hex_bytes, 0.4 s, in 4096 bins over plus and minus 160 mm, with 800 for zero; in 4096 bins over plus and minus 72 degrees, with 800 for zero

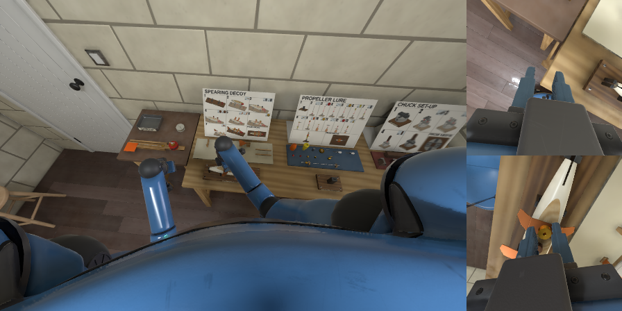R -41 770 356, 0 100 0, -43 0 90, 24. L -313 706 318, -10 91 41, 97 0 25, 28. Camera 863, 0 87 49, 100 0 0

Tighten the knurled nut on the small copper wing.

7FF8058007FC7FC272BFD800800800800800800B39
